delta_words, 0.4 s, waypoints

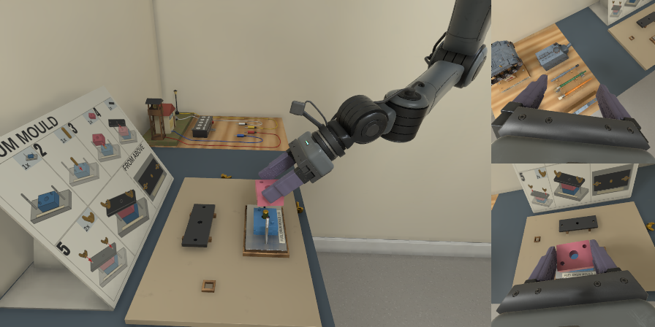R 52 300 505, -76 64 -4, -5 0 100, 63. L 36 184 -83, -56 74 37, 66 14 74, 94. Base. Camera 432, 1 45 89, 100 -2 0

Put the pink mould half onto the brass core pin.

R left 2 down 32 away 7 cw 4 tipleft 1 close 10 L away 1 tipaway 0
